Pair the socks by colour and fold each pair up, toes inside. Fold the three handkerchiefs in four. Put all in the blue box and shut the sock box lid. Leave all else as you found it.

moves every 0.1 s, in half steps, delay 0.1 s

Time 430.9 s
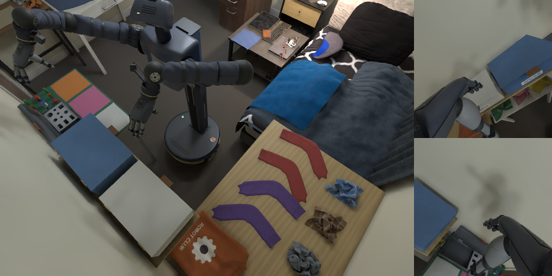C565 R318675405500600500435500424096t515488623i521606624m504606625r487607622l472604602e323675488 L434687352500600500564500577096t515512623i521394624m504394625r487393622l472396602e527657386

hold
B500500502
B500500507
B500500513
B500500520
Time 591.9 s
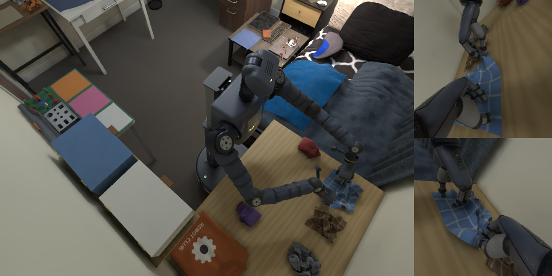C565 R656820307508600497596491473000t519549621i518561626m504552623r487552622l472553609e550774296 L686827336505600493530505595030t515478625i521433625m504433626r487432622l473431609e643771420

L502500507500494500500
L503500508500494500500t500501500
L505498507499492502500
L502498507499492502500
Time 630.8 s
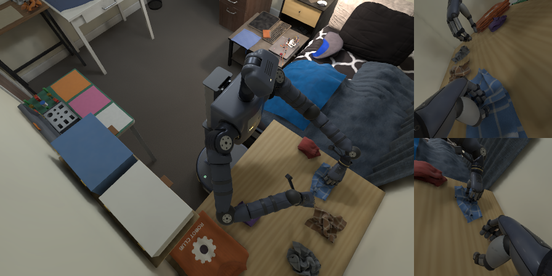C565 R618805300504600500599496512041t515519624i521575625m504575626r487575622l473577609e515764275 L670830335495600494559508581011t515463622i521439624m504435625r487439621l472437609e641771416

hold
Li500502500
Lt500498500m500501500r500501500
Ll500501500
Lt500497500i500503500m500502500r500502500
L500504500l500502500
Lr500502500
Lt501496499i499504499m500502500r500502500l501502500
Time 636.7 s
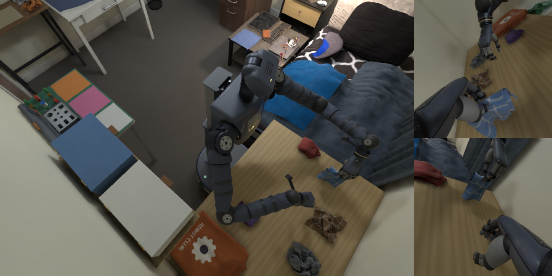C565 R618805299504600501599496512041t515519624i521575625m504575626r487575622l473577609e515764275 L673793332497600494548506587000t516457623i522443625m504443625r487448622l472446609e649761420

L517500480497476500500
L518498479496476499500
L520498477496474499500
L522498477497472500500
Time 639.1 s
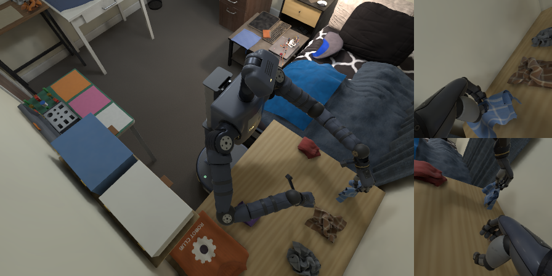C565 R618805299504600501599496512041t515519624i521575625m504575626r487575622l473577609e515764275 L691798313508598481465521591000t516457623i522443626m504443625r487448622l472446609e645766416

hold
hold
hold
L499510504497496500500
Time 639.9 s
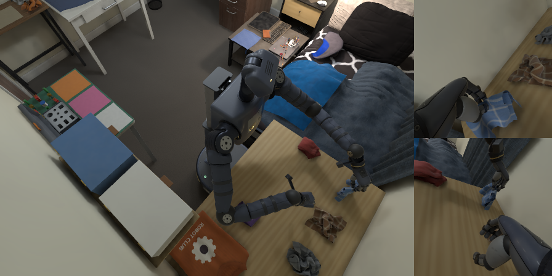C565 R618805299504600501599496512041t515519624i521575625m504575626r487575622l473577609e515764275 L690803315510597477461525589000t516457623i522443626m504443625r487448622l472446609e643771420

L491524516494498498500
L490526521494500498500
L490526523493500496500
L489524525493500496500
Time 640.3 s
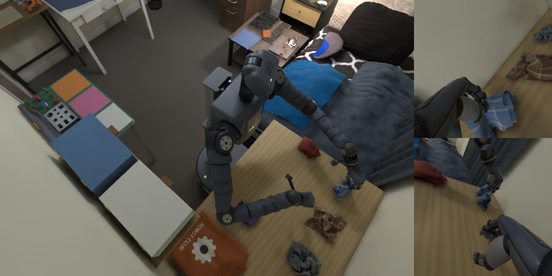C565 R618805299504600501599496512041t515519624i521575625m504575626r487575622l473577609e515764275 L688808319512596474461529587000t516457623i522442626m504443625r487448622l472446609e641774424

L488524526494500498500
L489526525494500498500
L489526525494500498500
L489526525494500498500
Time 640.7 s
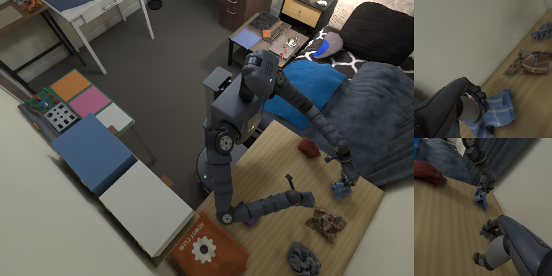C565 R618805299504600501599496512041t515519624i521575625m504575626r487575622l473577609e515764275 L686814325515594468462535586000t516457623i522442626m504443625r487448622l472446609e638780434

L489524525493500496500
L489524525493500496500
L489522525494500498500
L489520525494500498500
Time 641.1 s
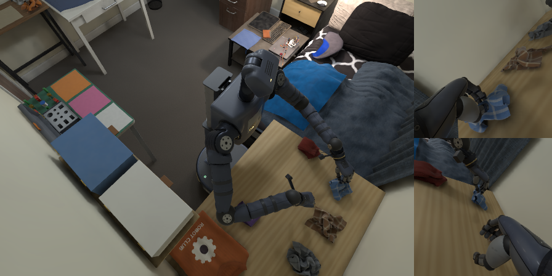C565 R618805299504600501599496512041t515519624i521575625m504575626r487575622l473577609e515764275 L683819330517592464463540584000t516457622i522442626m504443625r487448622l472446609e634783441

L488520524494500498500
L489520525494500498500
L490516523494500498500
L489514522494500498500
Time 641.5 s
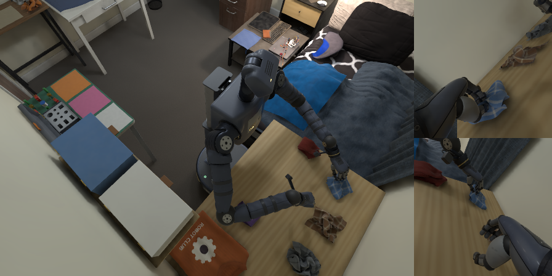C565 R618805299504600501599496512041t515519624i521575625m504575626r487575622l473577609e515764275 L681823335519590460463545582000t516457622i522442626m504443625r487448622l472446609e631785447

L490514523
L492512522497500497500
L492510519496500499500
L490510518496500499500
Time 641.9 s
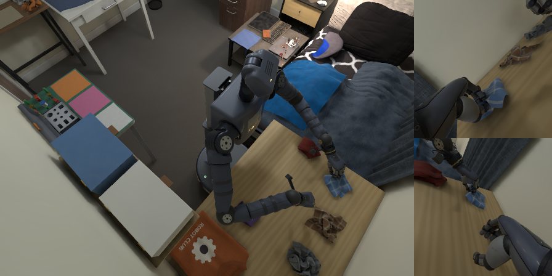C565 R618805299504600501599496512041t515519624i521575625m504575626r487575622l473577609e515764275 L679826340520588457464547580000t516457622i522442626m504443625r487448622l472446609e629786452

L493508518
L493508515498502499500
L495504512
L496504507497500500500
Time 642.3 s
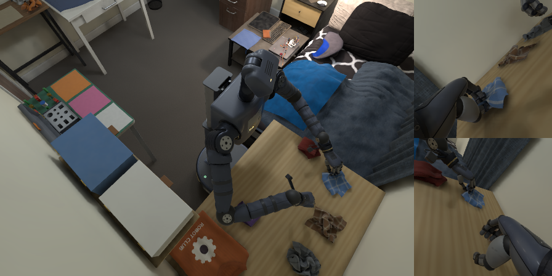C565 R618805299504600501599496512041t515519624i521575625m504575626r487575622l473577609e515764275 L678827343520587455465549580000t516457622i522442626m504443625r487448622l472446609e628785456

hold
L500500500
hold
hold
hold
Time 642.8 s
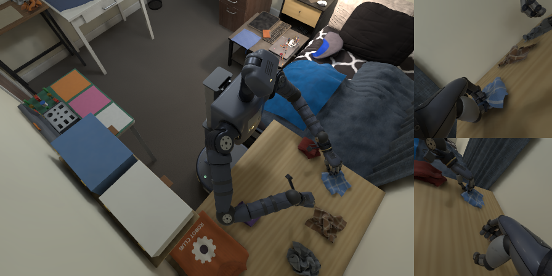C565 R618805299504600501599496512041t515519624i521575625m504575626r487575622l473577609e515764275 L678827343520587455465550579000t516457622i522442626m504443625r487448622l472446609e628785456

L499498502503500500500t503477488i498517493m500506497r500499500l500499500
L497498503t501494496i499505497m500498499r500492500l499492501
L497498503502500501500t500514501i500491499m500488500r500483501l499486501
L499498504503500503500t500521502i500486500m500486501r500481500l501486500
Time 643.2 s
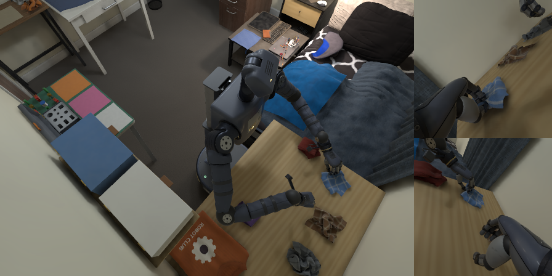C565 R618805299504600501599496512041t515519624i521575625m504575626r487575622l473577609e515764275 L677827344520587456465549580001t515457622i521443625m504441624r487443622l472441610e627785456

L499496504t499523503i500484501m500488501r500488499l501490500
L499496504503500500500t499512501i500493500m500495500l501492499
L497496503504500501500t500503500i500498500m500499500
L497496503i500501500
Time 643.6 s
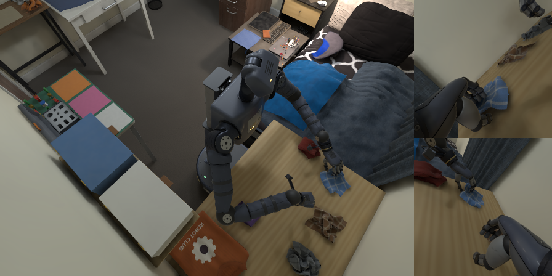C565 R618805299504600501599496512041t515519624i521575625m504575626r487575622l473577609e515764275 L677827345519589458464547581037t515479624i521428625m504428625r487428621l473427609e627785457

L499496504502500501500
L499498504502500501500
L499496504504500501500
L499494504
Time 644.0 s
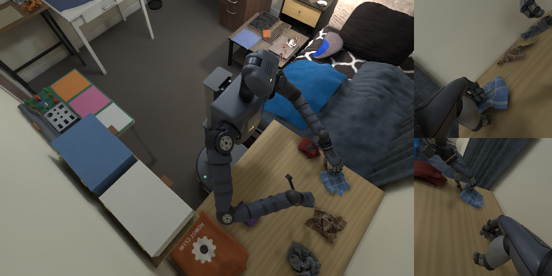C565 R618805299504600501599496512041t515519624i521575625m504575626r487575622l473577609e515764275 L676826346518590460464544582035t515478624i521428625m504428625r487428621l473426609e628785458

L498488506504500501500
L496484507507500504500
L495476509509500505500
L495468509510500506500
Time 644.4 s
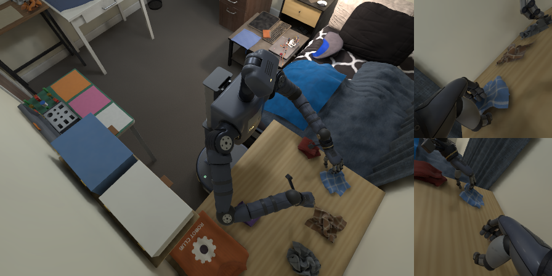C565 R618805299504600501599496512041t515519624i521575625m504575626r487575622l473577609e515764275 L676823347517592464463540584035t515478624i521428625m504428625r487428621l473426609e628784459

L495464509513500506500
L495462509516500506500
L497460510516500506500
L495460509516500509500
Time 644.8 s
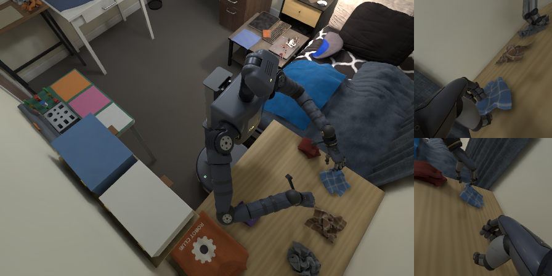C565 R618805299504600501599496512041t515519624i521575625m504575626r487575622l473577609e515764275 L675815350513596473461530587035t515478624i521428625m504428625r487428621l473426609e632781459

L496462507516500509500
L498464506516500506500
L496470505512500505500
L497478503509500505500
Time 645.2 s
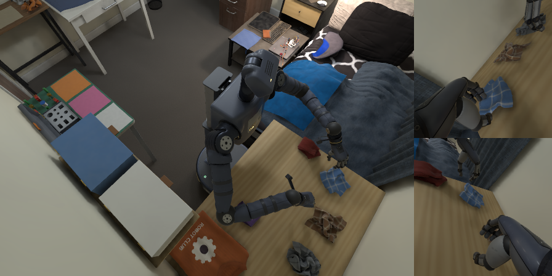C565 R618805299504600500599496512041t515519624i521575625m504575626r487575622l473577609e515764275 L674807352508598485460517590035t515478624i521428625m504428625r487428621l473426609e637776457

L499488502
hold
hold
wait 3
R507498495498500499500
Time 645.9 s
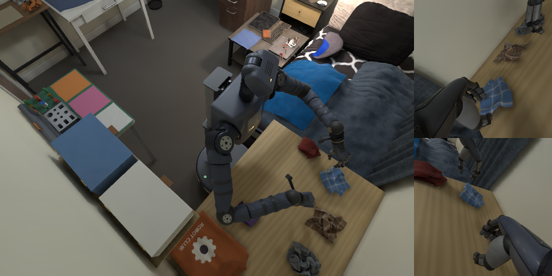C565 R618805299504600501599496512041t515519624i521575625m504575626r487575622l473577609e515764275 L673805352506599487460514590035t515478624i521428625m504428625r487428621l473426609e639774456

R523494483497504495500e512512508
R541490467495510490500e521526518
R553492451494514489500e531538529
R557496433494520489500e537548540
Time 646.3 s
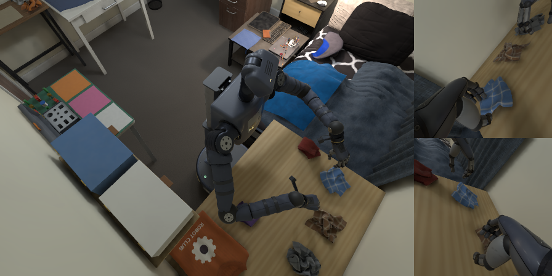C565 R625804294508600498599492507041t515519624i521575625m504575626r487575622l473577609e518767277 L673805352506599487460514590035t515478624i521428625m504428625r487428621l473426609e639775456

R551508425497526492500e539554550
R537526423500528497500e538556557
R520546428502528501500e534554561
R504560440503526505500e529548559
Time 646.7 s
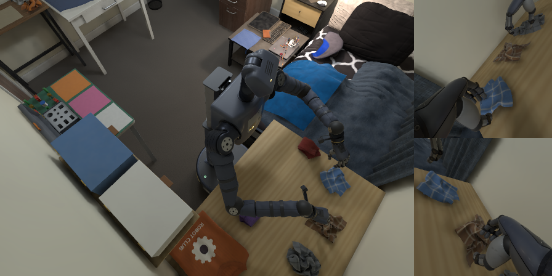C565 R635809276511599495598488486041t515519624i521575625m504575626r487575622l473577609e528780290 L673805352506599487460514590035t515478624i521428625m504428625r487428621l473426609e639774456

R491562455506522508500e521540552
R487554473506518508500e513530540
R489536488503510505500e508516525
R494514495500504503500e504506511
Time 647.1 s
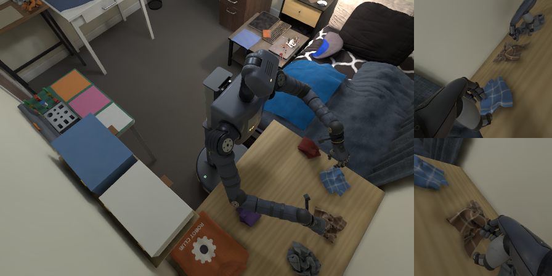C565 R633819270506600499596494473041t515519624i521575625m504575626r487575622l473577609e531786298 L673805352506599487460514590035t515478624i521428625m504428625r487428621l473426609e639775456

R498502499
hold
hold
R500510500t500495500i500505500m500504500r500505500l500505500
R500522500
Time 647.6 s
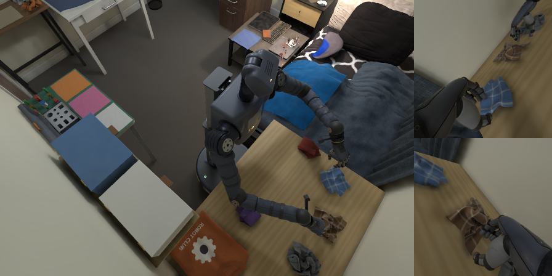C565 R632820269505600499596495472041t515519624i521575625m504575626r487575622l473577609e532787299 L673805352506599487460514590035t515478624i521428625m504428625r487428621l473426609e639774456

R501532498502500501500
R501536498
R501534498m500501500
R498528499499500502500t500501500m500499500r500498500l500498500
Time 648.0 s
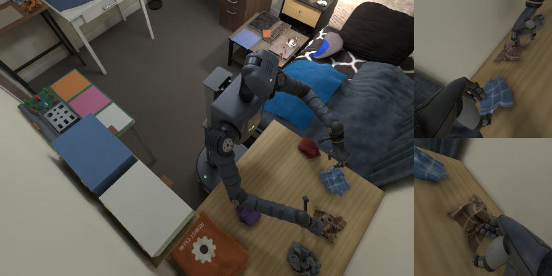C565 R633828269504600499596496472050t515514624i521579625m504579626r487580622l472582609e532788301 L673805352506599487460514590035t515478624i521428625m504428625r487428621l473426609e639774456

R500514500t500506500i500498500m500498500r500494500l500494500
R499506502498500499500t500511499i500495499m500497499
R499506502500500497500t501512499i500495500
R498506499500500497500t501511499i500496500m500497500r500498500l500498500
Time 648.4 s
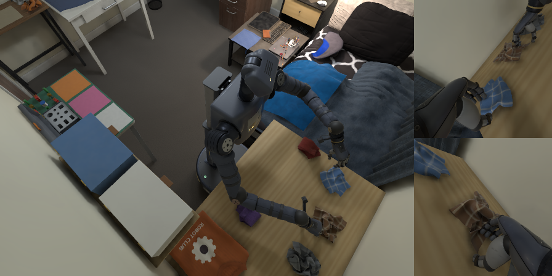C565 R632830269504600498596495472042t515519624i521576625m504577625r487574622l472576609e532788301 L673805352506599487460514590035t515478624i521428625m504428625r487428621l473426609e639774456

R500506500500500497500t501508499i500496500m500497500r500497500l500497500
R500506500500500497500i500496500m500496500r500496500l500496500
R500506500500500497500t500506500i500496500m500496500r500496500l500496500
R500506500498500496500t500505500i500497500r500497500l500497500
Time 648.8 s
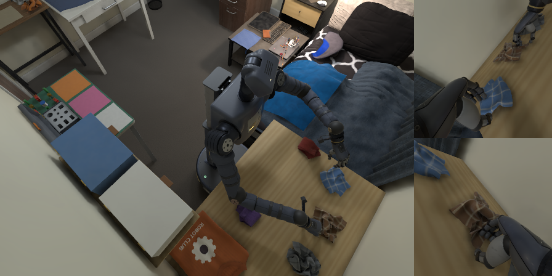C565 R632830269506600498596494472031t515526623i521571625m504573625r487571622l472573609e531788301 L673805352506599487460514590035t515478624i521428625m504428625r487428621l473426609e639774456

Rt500505500i500497500m500497500r500497500l500497500
R498506499500500497500t500503500r500497500l500497500
R498506499500500497500t500505499i500497499m500497499r500497500l500497500
R500506500498500496500t500503500i500498500m500497500r500497500l500497500
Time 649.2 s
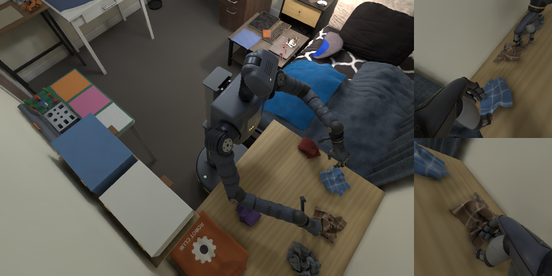C565 R632830269508600498596492473024t515530623i521568625m504569625r487567622l472569609e530789301 L673805352506599487460514590035t515478624i521428625m504428625r487428621l473426609e639774456

Rt500505499i500498500
R498506499500500497500t500501500r500498500l500498500
R498506499500500497500t500504499i500497499m500498499r500498500l500498500
R498506499500502497500t500504499m500498499
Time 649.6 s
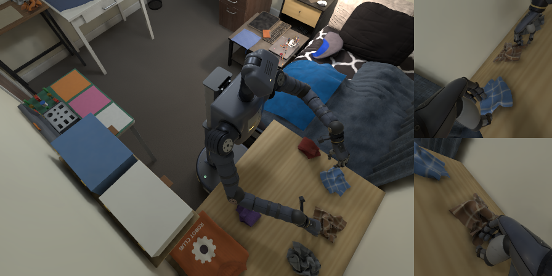C565 R633830269511599497596489473018t515533623i521565625m504566625r487564622l472566609e529790302 L673805352506599487460514590035t515478624i521428625m504428625r487428621l473426609e639774456

Rm500498500
Ri500499500r500499500
Rl500499500
Rt500501500i500499500m500499500r500499500
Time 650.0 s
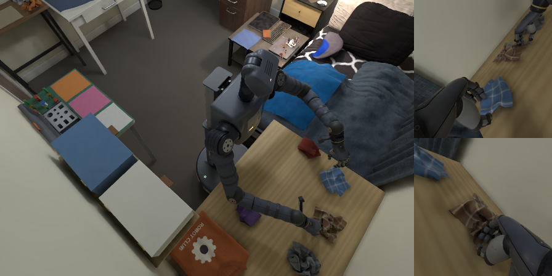C565 R632830269511599497595488472012t516536622i521563624m504564624r487562622l472564609e529790302 L673805352506599487460514590035t515478624i521428625m504428625r487428621l473426609e639774456

Rt500502500i500499500l500499500
Ri500499500m500499500r500499500
Ri500499500m500499500r500499500l501499500
Rt500501500i500499500m500499500r500499500l501499500
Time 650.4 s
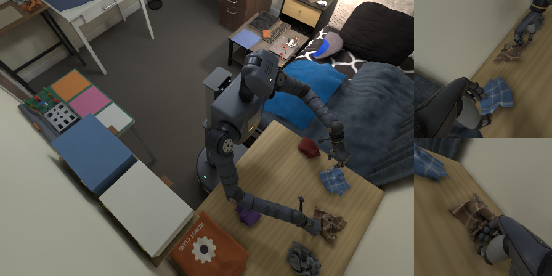C565 R632830269512599497595488472009t516538622i521561624m504563624r487561622l472563609e529790302 L673805352506599487460514590035t515478624i521428625m504428625r487428621l473426609e639774456

Ri500499500m500499500r500499500l500499500
Rt500501500l500499500
Rt500501500i500499500m500499500r500499500l500499500
Rl500499500
Rt500501500i500499500m500499500r500499500l500499500
hold
R500502500t501506498i500496499m500498499r500499500l500499500
Rt502517494i500491497m500495498
R500500500t503523489i499487495m500493497
Rt502519491m500494498r500499500l500499500
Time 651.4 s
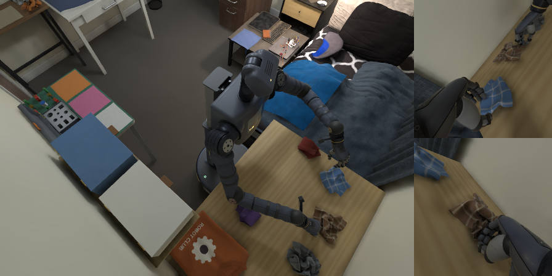C565 R633830269511599497595488472000t516544620i521557623m504559623r487559622l472560609e529790302 L673805352506599487460514590035t515478624i521428625m504428625r487428621l473426609e639775456

Rt503517491i499487495m500496499r500498500l500498500
Rr500498500l500498500
Rt504515492i500485495m500497500r500497500l500498500
Rl500498500
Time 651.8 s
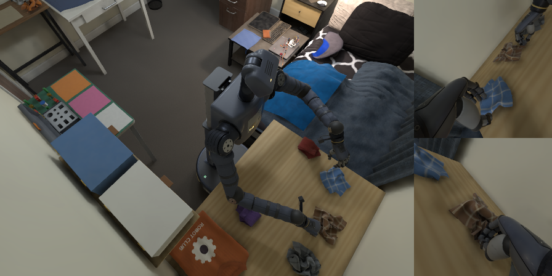C565 R632830269511599497595488472000t514550618i521558624m504554622r487556622l472558609e529790302 L673805352506599487460514590035t515478624i521428625m504428625r487428621l473426609e639774456

Rt504516492m500496499l500498500
Ri498486494m500495498r500498500l500498500
Rt504516492i498486494l500498500
Rr500498500
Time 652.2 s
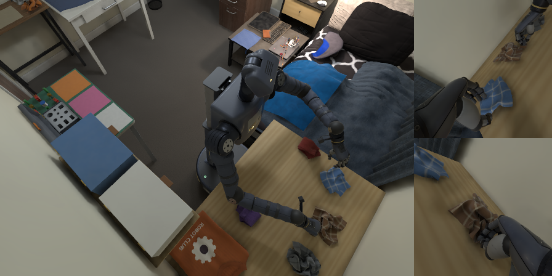C565 R632830269511599497595488472000t514552618i521556624m504554623r487554622l472556609e529790302 L673805352506599487460514590035t515478624i521428625m504428625r487428621l473426609e639774456

R500496500 L496500499t500505500i500494500m500494500r500494500l500495500
R500488500i498485494m501494498 L488500492502500501500
R498480499l500499500 L479500487504502501500m500496500l500496500
R497474500i499484494 L475500483
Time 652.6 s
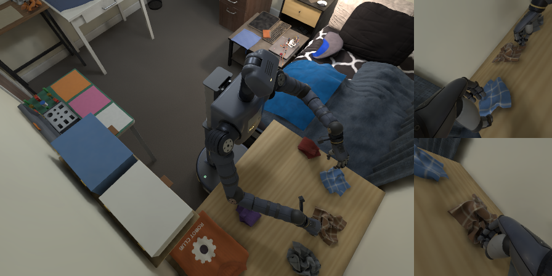C565 R632828269511599497595488472000t514552619i520556625m504554624r487552622l472555609e529790302 L672805351505599488460513591045t515482624i521423625m504423625r487423621l473421609e639775455

R497470500t505517491i500484493r500499500 L470500480502502501500
R496464502m501493497 L467500477503502503500
R493460502i498484493l501499500 L465498473
R492458501 L462500470503502500500
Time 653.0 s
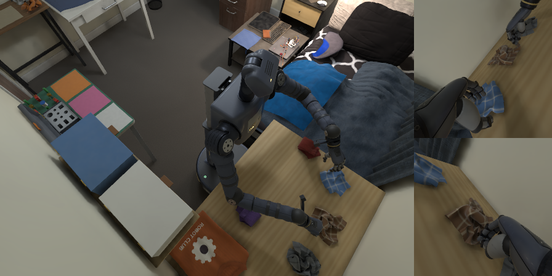C565 R631820269512599497595488472000t514552619i522555625m504554624r487552622l472554609e528789300 L664805346504599490461510591046t515483624i521423625m504423625r487422621l473420609e638777449

R487454500r500499500 L462502467504502501500
R481450497 L459502465
R477454496 L462500465503502503500
R474460496 L466502466
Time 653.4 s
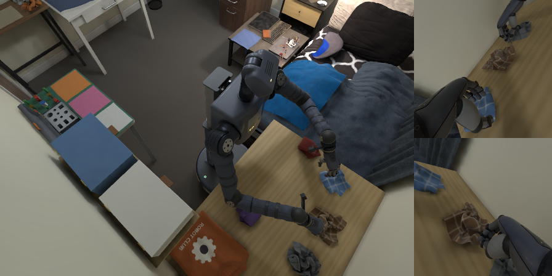C565 R628811269512599496595488472000t514552619i521556625m504554624r487551622l473553609e526788298 L656806339503600493462508592046t515483624i521423625m504423625r487422621l473420609e637779444

R470466498 L472502468503502500500
R466472497 L477502472503502500500
R464476496 L480502475502502501500
R463480494 L483502477500502500500
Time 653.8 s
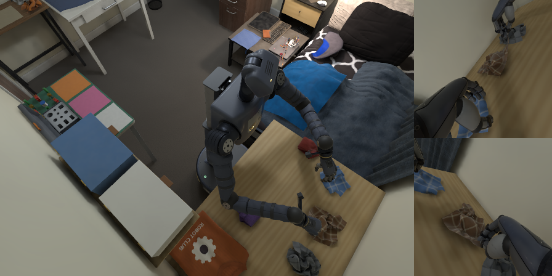C565 R621804268512599497595488472000t514552619i521556625m504554624r487551622l473553609e521787295 L650806333503600495463506593046t515483624i521423625m504423625r487422621l473420609e636781436

R461484496 L484502481500504500500
R461488496 L486502485
R466492497 L491502489502502501500
R470496495 L494500492
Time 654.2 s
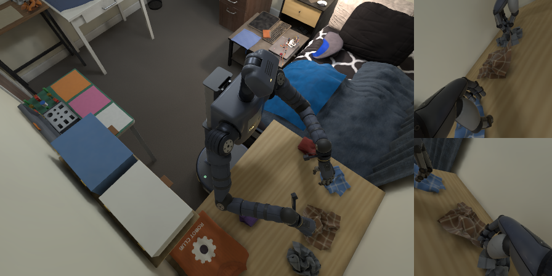C565 R612801267512599497595488472000t514552619i521556625m504554624r487551622l473553609e513787293 L647807328502600495465505594046t515483624i521423625m504423625r487422621l473420609e635782431

R479498497 L495500493
hold
hold
hold
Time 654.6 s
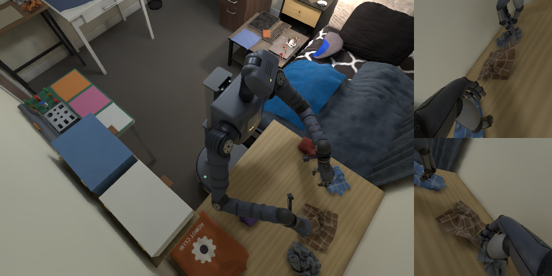C565 R609800266512599497595488472000t514552619i521556625m504554624r487551622l473553609e510787293 L646807328502600495466505594046t515483624i521423625m504423625r487422621l473420609e635782430

hold
hold
R501490498 L495504490
R503480500 L490510481
R504474498 L487514473
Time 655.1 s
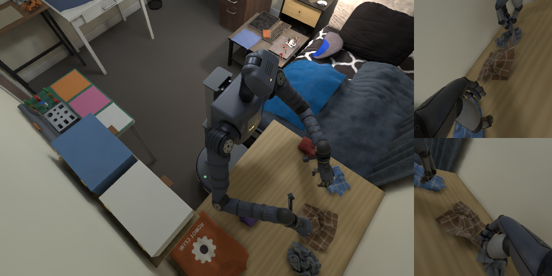C565 R610798266512599497595488472000t514552619i521556625m504554624r487551622l473553609e511786292 L645808326502600495466505594046t515483624i521423625m504423625r487422621l473420609e635782428

R506472500 L483516467
R506466500 L480518462
R506464500 L479520460
R507464498 L480520462
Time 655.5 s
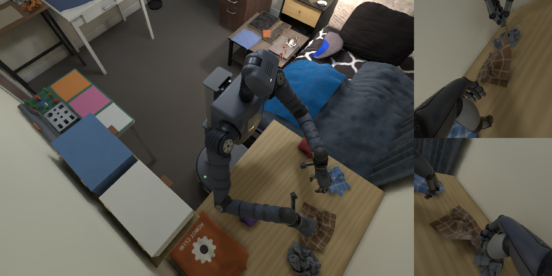C565 R611792266511599497595488472000t514552619i521556625m504554624r487551622l473553609e513784291 L642811319502600496466505594046t515483624i521423625m504423625r487422621l473420609e633783423

R507468498 L485518466
R506474500 L485516471
R503480500 L487512478
R502486501 L492504488
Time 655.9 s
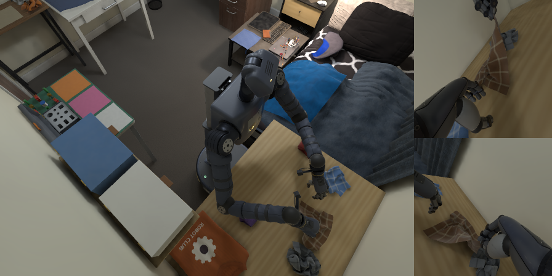C565 R612785266511599497595488472000t514552619i521556625m504554624r487551622l473553609e517781288 L638815311502600496466505594046t515483624i521423625m504423625r487422621l473420609e629785415

hold
hold
hold
hold
L494502492t500504500i500497500m500497500r500497500l500497500
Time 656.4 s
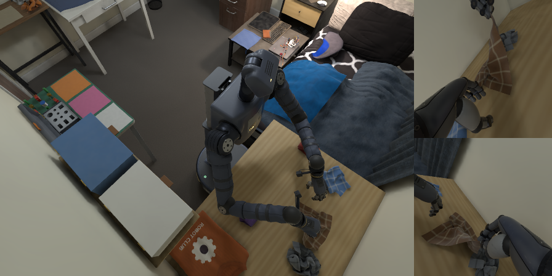C565 R612785266511599497595488472000t514552619i521556625m504554624r487551622l473553609e517781288 L638815311502600495466505594046t515483624i521423625m504423625r487422621l473420609e629785414

L486502483
L480504475
L478506470503500500500t500501500l500499500
L476510469
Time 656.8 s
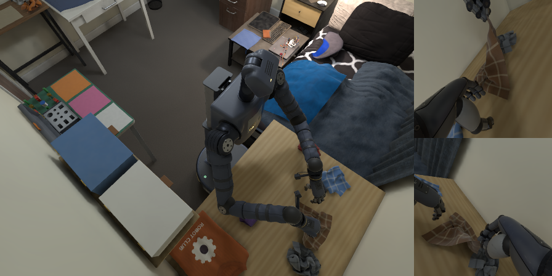C565 R612785266511599497595488472000t514552619i521556625m504554624r487551622l473553609e517781288 L635816306502600496466505594052t515487624i521420625m504420625r487419621l472418609e627785411

L478514470
L477518472
L477518472500500500500
L481526473
